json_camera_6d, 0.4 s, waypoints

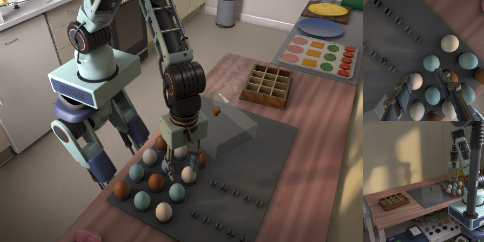R 5 126 763, 0 74 68, -89 31 -34, 52. Base. Camera 720, 0 -74 -67
{"arm": {"position": [0.005, 0.126, 0.763], "rotation": [0.457, 0.602, -0.654, -0.889, 0.307, -0.339], "gripper": 0.052}, "base": [0.000, 0.000, 0.000]}

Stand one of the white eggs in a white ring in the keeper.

{"arm": {"position": [-0.045, 0.186, 0.715], "rotation": [0.370, 0.624, -0.688, -0.929, 0.245, -0.277], "gripper": 0.052}, "base": [0.000, 0.000, 0.000]}
